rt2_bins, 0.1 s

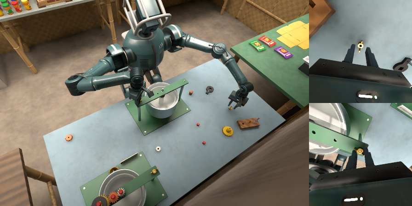R 346 -228 249, 0 0 -100, 58 -82 0, 22. L 599 394 43, 0 0 -100, -93 -37 0, 32. Base. Camera 839 -469 1061, -45 32 -84, 53 85 5

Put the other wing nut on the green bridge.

0 128 128 128 128 128 128 206 128 128 123 128 128 128 193 128 128 128
